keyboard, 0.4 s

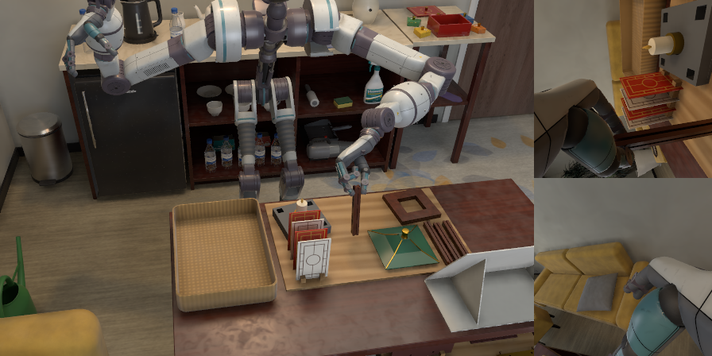R -556 758 1610, 45 58 -68, -89 29 -34, 119, tips 21 -14 152, 30 130 154, 6 130 155. L 290 1022 1283, 16 48 -87, 98 0 18, 5, tips 21 -41 153, 24 -77 155, 9 -55 83. Base. Camera 2015, 1 61 79, 100 -1 0

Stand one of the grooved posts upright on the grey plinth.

L> a44 r25 w16 i1 q5 j2 x5 thumb 0 -2 0 index 0 2 -1 middle 0 -1 -2
